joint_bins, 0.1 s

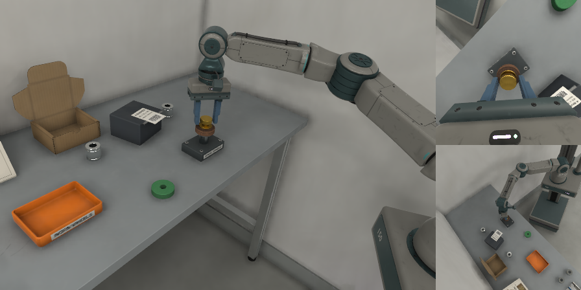R joints 53 76 84 60 -75 92 66, 661 -270 107, -1 0 -100, 86 51 -1, 45. Torso joints 524. Camera 484 561 575, 13 -83 -54, -97 -23 12

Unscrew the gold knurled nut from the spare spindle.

127 126 124 127 132 127 169 103 128
